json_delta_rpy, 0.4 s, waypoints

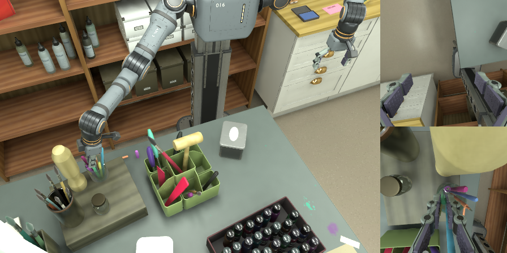R 551 -606 229, 0 -25 -97, -96 -25 7, 10. L 399 342 410, 0 0 -100, 0 -100 0, 106. Camera 1224 -354 1240, -60 11 -79, 18 98 0

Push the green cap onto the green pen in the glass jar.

{"right": {"position": {"x": -0.9, "y": -0.7, "z": -6.9}, "rotation": {"roll": 0.6, "pitch": 0.3, "yaw": 0.0}, "grip": 0.00}, "left": {"position": {"x": 4.5, "y": -5.8, "z": 0.8}, "rotation": {"roll": 0.2, "pitch": 0.1, "yaw": 0.0}}}
